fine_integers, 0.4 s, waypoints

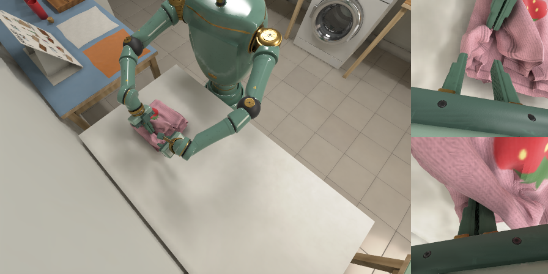R 638 -37 71, 11 39 -91, -99 2 -10, 2. L 656 66 103, 0 -75 -66, -100 0 0, 34. Base. Camera 829 454 948, -33 -26 -91, -58 81 -2
63792,-3739,7133,-19534,19583,2912,239,65579,6600,10284,17195,-17220,7787,3426,0,0,0

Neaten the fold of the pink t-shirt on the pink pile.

63784,-3731,7128,-19557,19578,2940,162,65057,2727,6250,17112,-17287,7752,3426,1,5,3
